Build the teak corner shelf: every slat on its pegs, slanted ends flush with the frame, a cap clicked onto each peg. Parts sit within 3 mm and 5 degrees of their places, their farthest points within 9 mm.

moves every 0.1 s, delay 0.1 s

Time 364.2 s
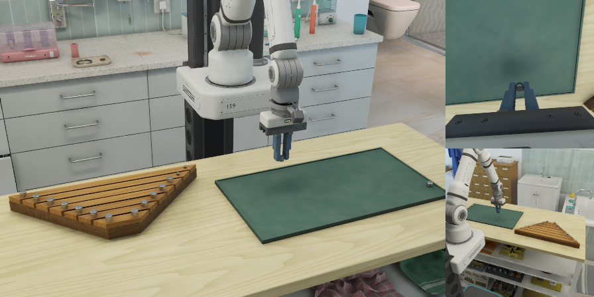C526 R537662562500600500406500465014e524524611

R440499497
R441499496
R441500496
R441500496
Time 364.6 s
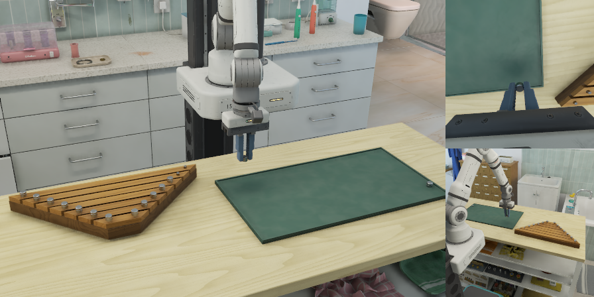C526 R513661560500600500406500465014e511523611

R440500497
R441500496
R445501496
R452502497
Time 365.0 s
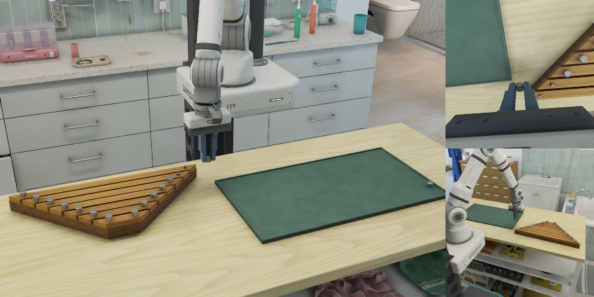C526 R490661559500600500406500465014e499524610

R463503498
R475503498
R487502499
hold
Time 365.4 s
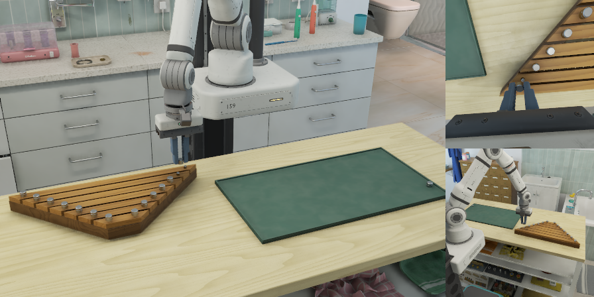C526 R474662558500600500406500465014e490527609

hold
hold
hold
R500507499
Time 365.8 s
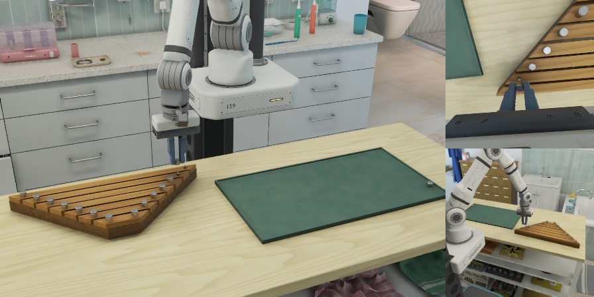C526 R473662558499600500406499465014e490527609

R500513499
R500516500
R501513500
R501508501
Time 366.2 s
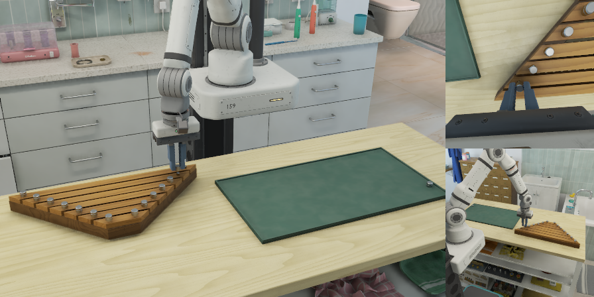C526 R473667558499600500406500465014e489529607

R500505500
hold
R500501499
R501500500
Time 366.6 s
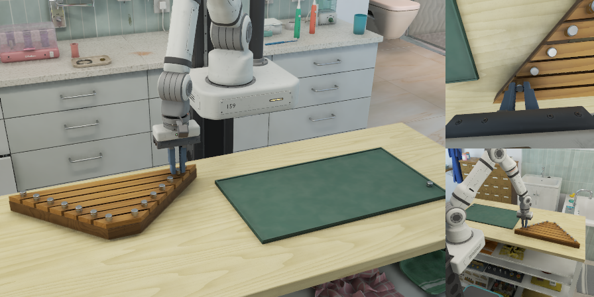C526 R473669558499600500406500465014e488531605

hold
R500501501
R499501500
R499502500
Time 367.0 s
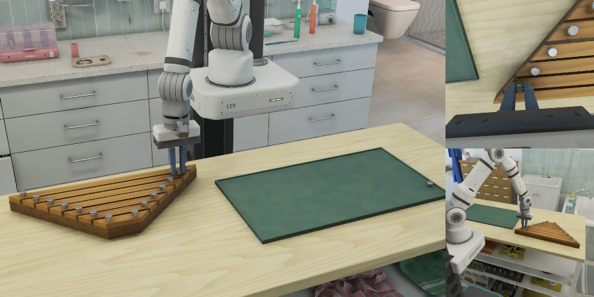C526 R473669558499600500406499465014e488531605

R500503500
hold
R500501500
hold
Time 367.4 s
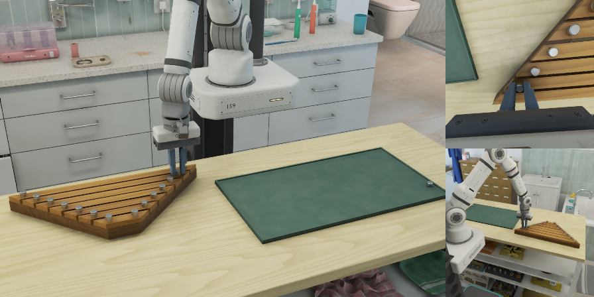C526 R473670558499600500406500465014e488531604

hold
R500501500500500500512
hold
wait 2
R502495500
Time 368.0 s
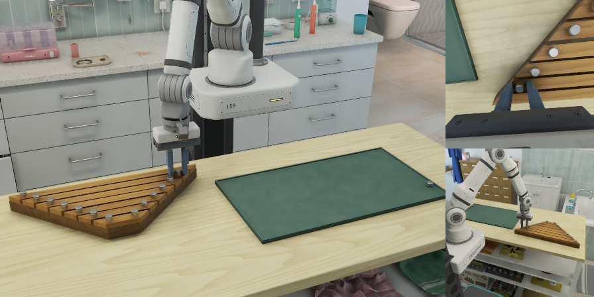C526 R473670558499600500406500465026e488532604

R506487500
R517481500
R533480501
R547482501
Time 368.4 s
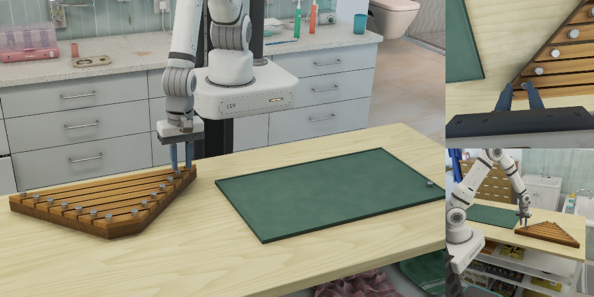C526 R477665558499600500406499465026e490529607

R555486501
R558489501
R560491502
R560493501
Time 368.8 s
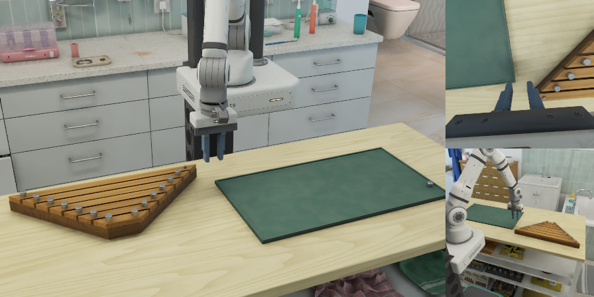C526 R499660558499600500406499465026e502524610

R561494501
R560496501
R561497501
R560498501
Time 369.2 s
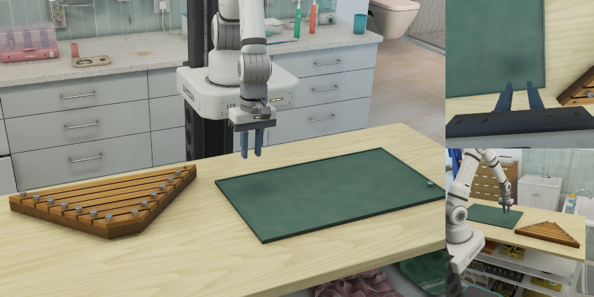C526 R523658558499600500406499465026e515523612

R561498501
R560498501
R561499501
R561500501
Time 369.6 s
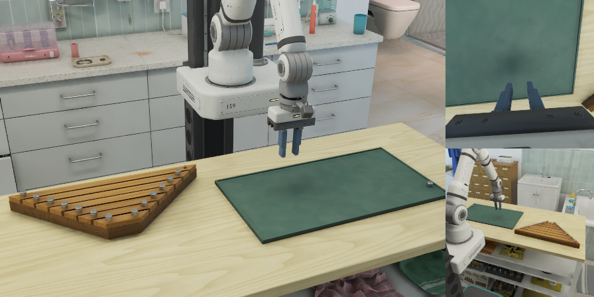C526 R547657559499600500406499465026e528524613

R561501501
R560501501
R560502501
R560503501
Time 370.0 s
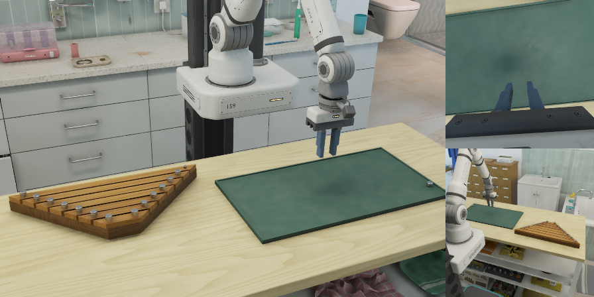C526 R572657559499600500406499465026e540528613

R560504501
R560505501
R560505501
R560506501
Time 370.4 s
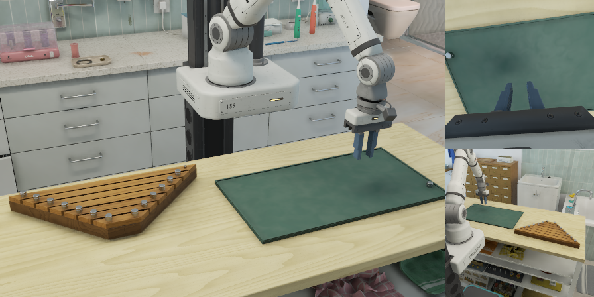C526 R596659559499600500406499465026e553535613

R560508501
R560510501
R559512501
R556515501
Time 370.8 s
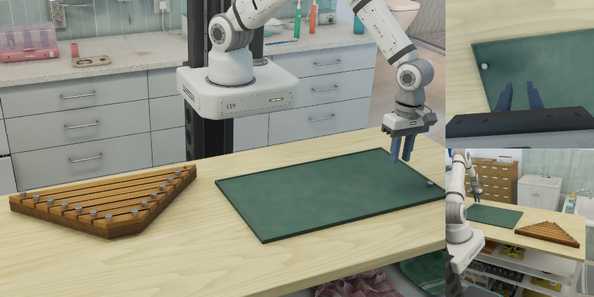C526 R620663560499600500406498465026e566545612

R549519501
R537521501
R523520500
R511514500
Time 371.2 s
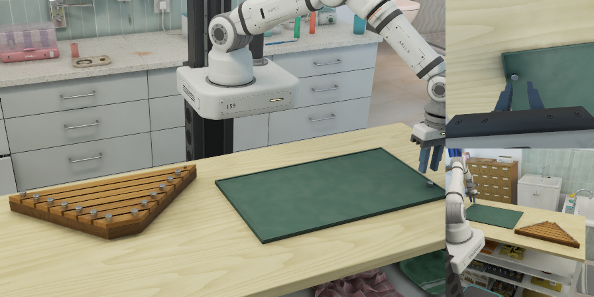C526 R638670560498600500406498465026e577560611

hold
hold
hold
R500500500
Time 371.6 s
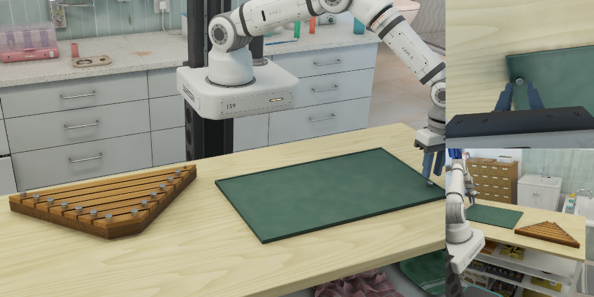C526 R639673560499600499406499465026e579564611

R500501500
R500506500
R499512500
R499515500
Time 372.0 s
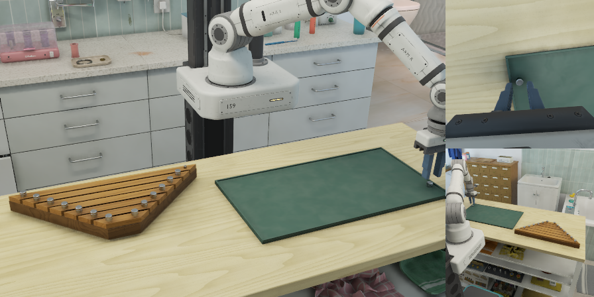C526 R639674560499600499406499465026e580564611

R500514500
R500511500
R500508501
hold
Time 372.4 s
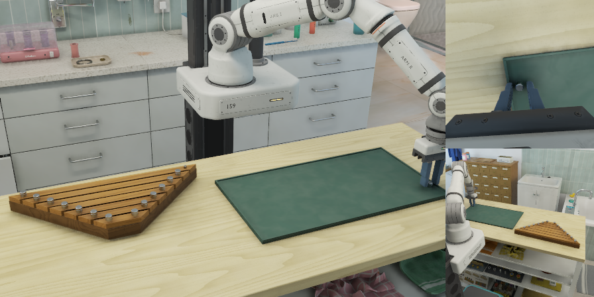C526 R639680560499600500406499465026e581568610

hold
hold
R500500500
hold
R500500500500500500474
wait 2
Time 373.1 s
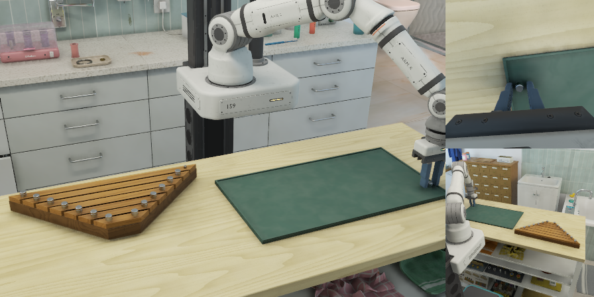C526 R639680560499600499406499465026e581568610

hold
hold
hold
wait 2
R498491500
